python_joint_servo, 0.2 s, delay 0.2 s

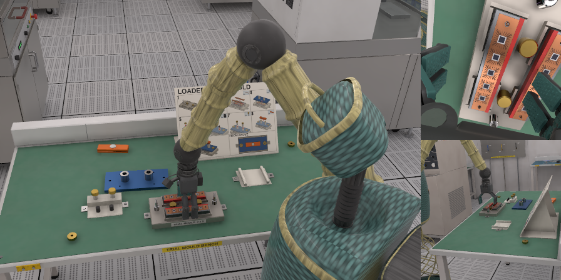R joints 146 -13 8 120 15 -25 -54, 616 -86 62, 0 0 -100, 81 -58 0, 106. Torso joints 614. Base. Camera -223 731 1122, 56 -61 -56, -73 -69 3
arm.servo_j([2.556, -0.233, 0.140, 2.098, 0.269, -0.442, -0.947])
arm.gripper.move(0.106)
torso.move(0.614)
base.move(0.000, 0.000, 0.000)

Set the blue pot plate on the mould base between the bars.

arm.servo_j([2.568, -0.233, 0.142, 2.099, 0.268, -0.453, -0.944])
arm.gripper.move(0.112)
